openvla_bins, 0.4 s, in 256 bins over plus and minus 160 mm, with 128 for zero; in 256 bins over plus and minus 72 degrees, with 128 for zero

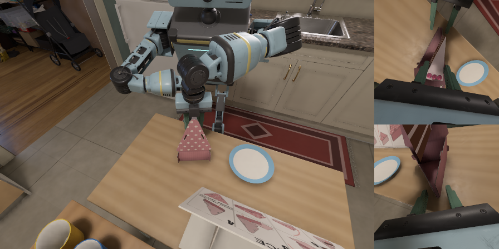R 22 10 765, 3 99 -13, -100 3 1, 44. L 26 -5 609, 5 66 75, 100 -4 -3, 37. Base. Camera 609, -3 -66 -75

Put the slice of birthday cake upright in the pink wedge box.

128 128 128 128 128 128 103 121 139 135 128 128 128 81 128 128 128
